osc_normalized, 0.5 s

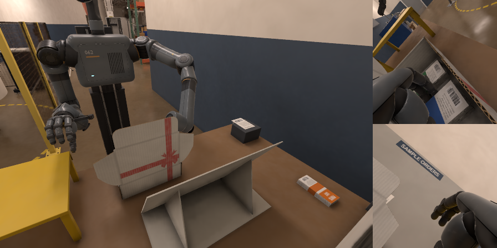R 562 -211 230, 85 -3 -52, 52 -2 85, 60, tips 17 8 124, 27 86 125, 6 84 124, -16 84 121. L 585 54 25, 13 -1 -99, 3 100 0, 53, tips 18 -10 124, 27 -80 125, 6 -80 125, -16 -80 121. Base. Camera 1132 -127 563, -74 46 -50, 52 86 2

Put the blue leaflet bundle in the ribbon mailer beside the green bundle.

[0.000, 0.000, 0.000, 0.000, 0.000, 0.000, 0.20, 0.000, 0.030, 0.000, -0.001, -0.046, 0.002, 0.000, -0.039, 0.001, 0.000, -0.038, 0.000, -0.003, 0.000, 0.308, -0.003, 0.005, 0.007, -0.39, -0.004, 0.060, 0.000, 0.007, -0.060, 0.001, 0.000, -0.058, 0.001, -0.007, -0.054, 0.000, 0.000, 0.000, 0.000]
